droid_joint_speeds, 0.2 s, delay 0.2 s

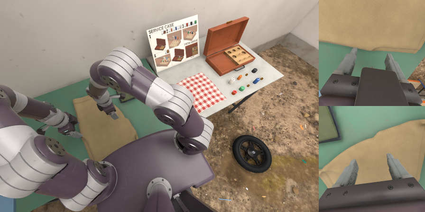R joints -41 37 16 90 0 36 -53, 388 97 115, 1 0 -100, -100 -8 -1, 72. L joints 21 23 23 114 0 21 -106, 365 304 110, -1 -1 -100, -100 -9 1, 72. Torso joints 701. Base. Camera 1 -23 777, 42 -19 -89, -40 -92 0

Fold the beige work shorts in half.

[0.00, 0.20, 0.05, -0.12, 0.00, -0.14, 0.00, 0.23, -0.03, 0.22, 0.09, -0.14, -0.01, -0.18, 0.04, 0.23, 0.000, 0.000, 0.000, 0.00]
